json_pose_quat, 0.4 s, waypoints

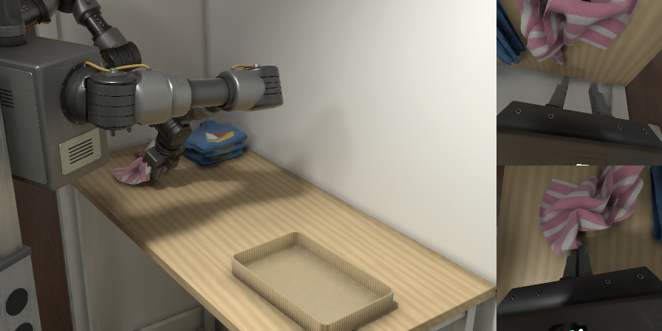R 465 -30 35, 21 50 -84, 97 -19 14, 2. L 515 138 119, 33 37 -87, -84 54 -8, 39. Base. Camera -939 -1204 867, 78 48 -41, 53 -85 0
{"right": {"position": [0.465, -0.030, 0.035], "rotation": [0.123, -0.728, -0.625, -0.253], "gripper": 0.002}, "left": {"position": [0.515, 0.138, 0.119], "rotation": [0.240, -0.470, 0.845, 0.085], "gripper": 0.039}, "base": [0.000, 0.000, 0.000]}

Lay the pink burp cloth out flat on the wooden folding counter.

{"right": {"gripper": 0.000}, "left": {"position": [0.491, 0.137, 0.074], "rotation": [0.236, -0.383, 0.887, 0.104]}}
